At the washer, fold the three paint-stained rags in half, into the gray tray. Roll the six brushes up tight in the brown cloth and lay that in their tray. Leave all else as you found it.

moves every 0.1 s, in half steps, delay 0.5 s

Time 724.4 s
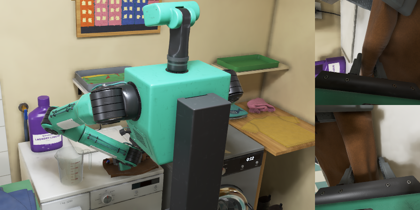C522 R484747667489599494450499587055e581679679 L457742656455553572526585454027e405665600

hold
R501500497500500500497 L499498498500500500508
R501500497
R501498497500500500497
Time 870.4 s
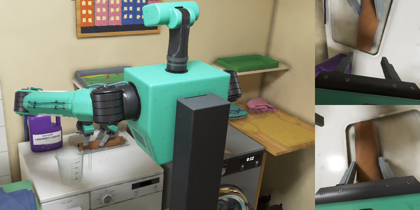C522 R432744699452582468450505587055e538674674 L415727677479593531546537420070e382641586

R502498499500502500504
hold
R502500499
R502496499500500500497
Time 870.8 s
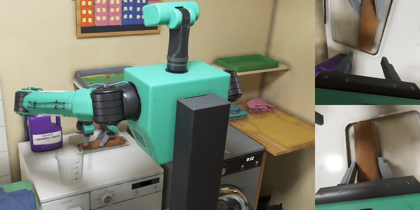C522 R432744699451582470450502587052e540675675 L415727677479593531546537420070e382641586

hold
hold
hold
R501498497
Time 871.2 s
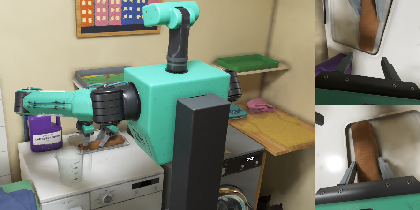C522 R432744699451582470451502587054e540675675 L415727677479593530546537419070e382641586

hold
hold
hold
hold
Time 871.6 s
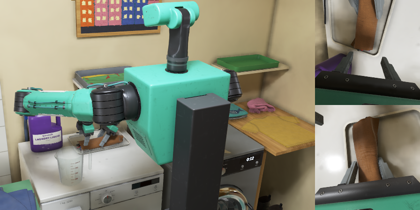C522 R432744699451582470451502587051e540675675 L415727677479593531546537420070e382641586

hold
R502498499498500501500
L501500497501502497500
L499502498502502493500
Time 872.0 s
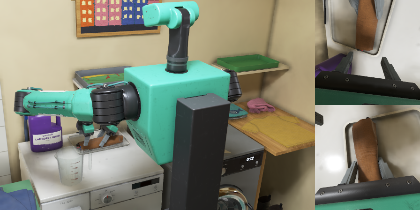C522 R432744699451582470451502587051e540675675 L415727677479593531546537420070e382641586

L499504496503502489500
L499506496502504487500
L498508494502504487500
L496508495502504487500
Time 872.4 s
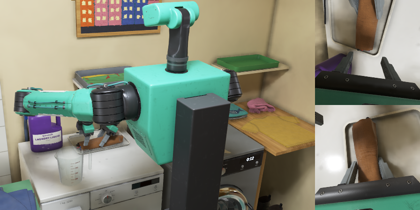C522 R432744699451582469451503587051e539675675 L415727677479593531546537420070e382641586

L497506497504504486500
L499506496504506486500
L498508494504506486500
L498506494501504485500
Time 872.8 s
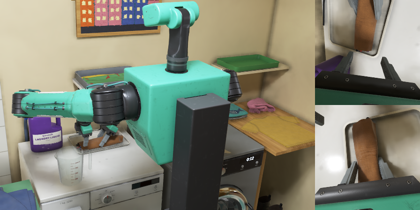C522 R432744699451582469451503587051e539675674 L414729677486594532547535419070e381642583

L499506496501504485500
L497506497504504486500
L497508497504504486500
L499506496504504486500
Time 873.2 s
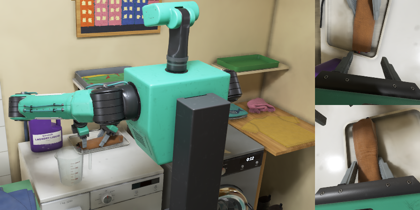C522 R432744699451582469451503587051e539675674 L413731676497594535548532418070e379643579

L499504496504504486500
L498506494502504487500
L498506494502504487500
L499504496504504486500
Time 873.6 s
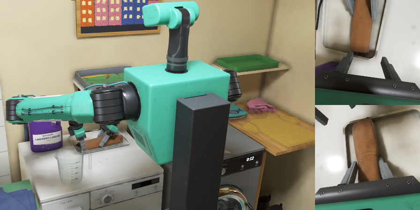C522 R432744699451582469451503587051e539675674 L412733675508593536549528417070e378645575

L499502496503504489500
L499502496502502493500
L500500500501502496500
L504500499
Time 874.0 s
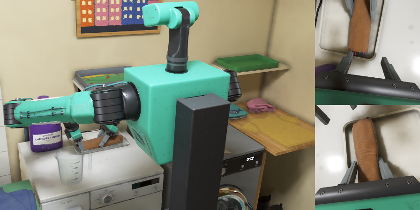C522 R432744699451582469451503587051e539675674 L411734675519591538549525416070e377648572

hold
hold
hold
hold
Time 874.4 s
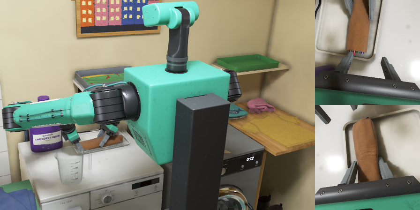C522 R432744699451582469451503587051e539675674 L410735674527588539549523416070e377650569

hold
L504498499
hold
hold
R503496497500500500497
R504496499500500500496
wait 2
R501496497500500500497
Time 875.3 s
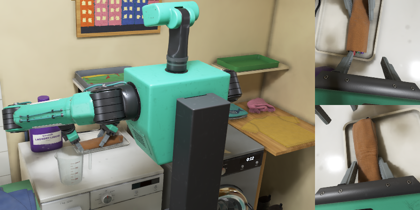C522 R432744699451582469451503587051e539675674 L411736674528588539548522415070e377650569

R501496497500500500496
hold
hold
hold
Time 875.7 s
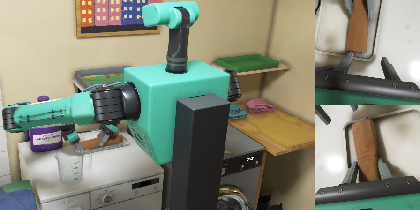C522 R432744699451582469451503587047e539675675 L411736674528588539548522415070e377650569

hold
hold
hold
hold
